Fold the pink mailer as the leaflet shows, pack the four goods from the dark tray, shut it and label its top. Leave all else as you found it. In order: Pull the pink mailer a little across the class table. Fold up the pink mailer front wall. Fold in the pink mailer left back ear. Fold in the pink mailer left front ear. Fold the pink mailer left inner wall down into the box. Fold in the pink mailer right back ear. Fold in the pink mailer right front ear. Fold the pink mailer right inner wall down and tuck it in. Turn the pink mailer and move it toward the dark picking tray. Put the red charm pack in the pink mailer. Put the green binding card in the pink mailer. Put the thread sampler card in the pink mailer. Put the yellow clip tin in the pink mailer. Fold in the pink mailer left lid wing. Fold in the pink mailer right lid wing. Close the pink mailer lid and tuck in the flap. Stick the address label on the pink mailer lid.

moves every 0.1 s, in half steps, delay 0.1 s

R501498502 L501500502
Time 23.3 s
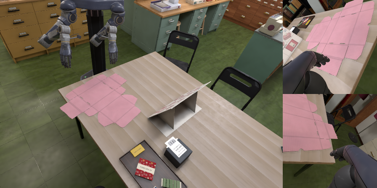C545 R383710531500600500517500401096t515488623i521606624m504606625r487607622l472604602e319702584 L459718566500600500483500599096t515512623i521394624m504394625r487393622l472396602e415716633

B501497503
B502490509
B504480518
B506470528
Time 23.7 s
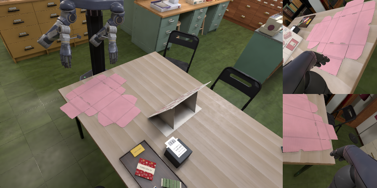C545 R383710530500600500519500402096t515488623i521606624m504606625r487607622l472604602e318702583 L458718566500600500481500598096t515512623i521394624m504394625r487393622l472396602e413716632

L496498500 B509461536
B511453543
B512447549
B513443553
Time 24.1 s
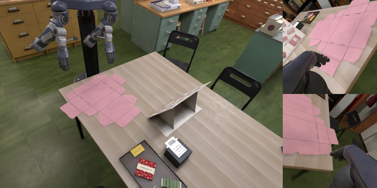C545 R381710519500600500530500405096t515488623i521606624m504606625r487607622l472604602e312701566 L452718565500600500470500595096t515512623i521394624m504394625r487393622l472396602e401715626

B515440556
B516438558
B515438558
B515440556
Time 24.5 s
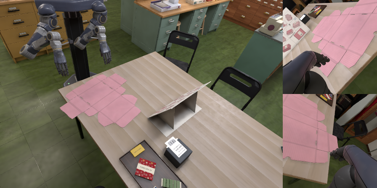C545 R381710504500600500547500412096t515488623i521606624m504606625r487607622l472604602e305701539 L442718562500600500453500589096t515512623i521394624m504394625r487393622l472396602e382715613

B514444553
B512448548
B510454542
B509462535
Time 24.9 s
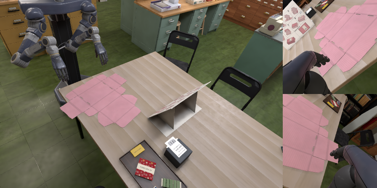C545 R384710491500600501560500420096t515488623i521606624m504606625r487607622l472604602e303701512 L435718557500600500440500580096t515512623i521394624m504394625r487393622l472396602e367716598

B507471527
R503498505 B504480519
B502490510
hold
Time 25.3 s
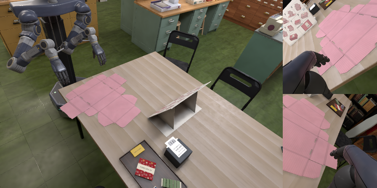C545 R386710485500600501566500425096t515488623i521606624m504606625r487607622l472604602e304701498 L432718555500600500434500575096t515512623i521394624m504394625r487393622l472396602e360716589

hold
hold
hold
hold
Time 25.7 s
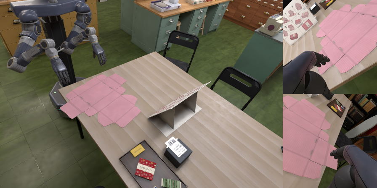C545 R386710486500600500566500425096t515488623i521606624m504606625r487607622l472604602e304701497 L432718555500600500434500575096t515512623i521394624m504394625r487393622l472396602e360716588

L501498502
L506494499497498499500
L512488492496498496500e511502495
L518482482493498495500e519506493
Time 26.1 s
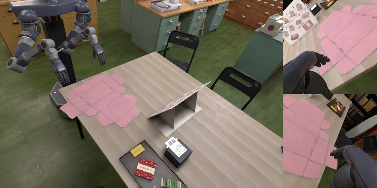C545 R386710485500600501566500425096t515488623i521606624m504606625r487607622l472604602e303702497 L433717554501600499433501575096t515512623i521394624m504394625r487393622l472396602e360715588

L527476473489496492500e526506489
L533468468486494489500e530506487
L538460463485494487500e537506484
L543452461484492486500e546508484
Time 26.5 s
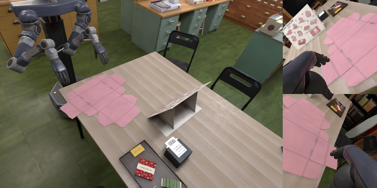C545 R386710485500600501566500425096t515488623i521606624m504606625r487607622l472604602e303702497 L439711547508599491432512572096t515512623i521394624m504394625r487393622l472396602e365716586

L547448456481492485500e553508485
L548446453480494483500e556510487
L548444453479494481500e563512491
L547442452481494480500e567512495
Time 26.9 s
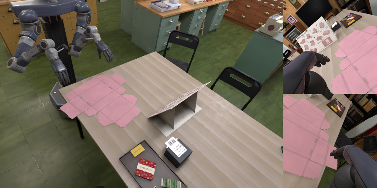C545 R386710485500600500566500425096t515488623i521606624m504606625r487607622l472604602e303702497 L450699536521595479430530565096t515512623i521394624m504394625r487393622l472396602e377718582

L547446452481494480500e572510500
L546452454482496482500e573512508
L543460456485498483500e574510514
L541470457487498484500e574510519
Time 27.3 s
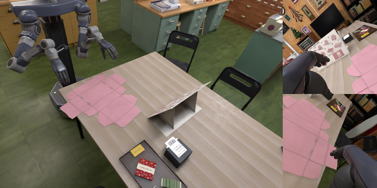C545 R386710485500600500566500425096t515488623i521606624m504606625r487607622l472604602e304702497 L461688524535588468433547558096t515512623i521394624m504394625r487393622l472396602e392720581

L539484458488500486500e573512526
L538498463492500488500e572510531
L538512468496500491500e567508536
L538526472496500493500e561508541
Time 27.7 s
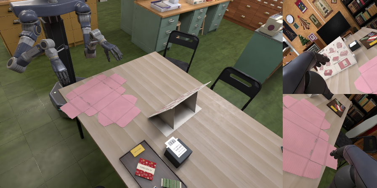C545 R386710485500600500566500425096t515488623i521606624m504606625r487607622l472604602e303702497 L470685515544582463438557554096t515512623i521394624m504394625r487393622l472396602e409721586

L538540477e556508544
L537550484e551506544
L536556491501500502500e545504545
L535562498502498504500e539502543
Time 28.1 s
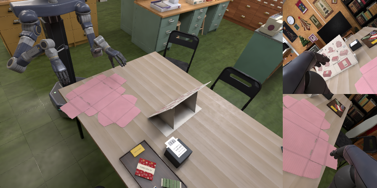C545 R386710485500600500566500425096t515488623i521606624m504606625r487607622l472604602e303702497 L479695509545581463439558554096t515512623i521394624m504394625r487393622l472396602e421723595

L533566504503498505500e532502542
L531566509504498507500e529502539
L528560511504498507500e524502535
L522554513503498505500e518502531
